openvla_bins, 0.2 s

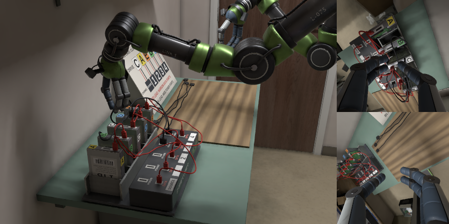R 219 -257 1403, -32 92 22, 71 7 70, 32, tips 0 -25 145, 12 24 146, -12 24 147. L -156 -18 1080, 4 94 33, -65 -23 72, 20, tips 0 19 145, 12 -18 147, -12 -18 147. Base. Camera 690, -2 -90 -43

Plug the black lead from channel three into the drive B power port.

128 128 128 128 128 128 65 128 128 128 128 128 128 128 128 128 128 128 130 124 104 114 40 128 128 128 128 128 128 128 128 128 128 128 128
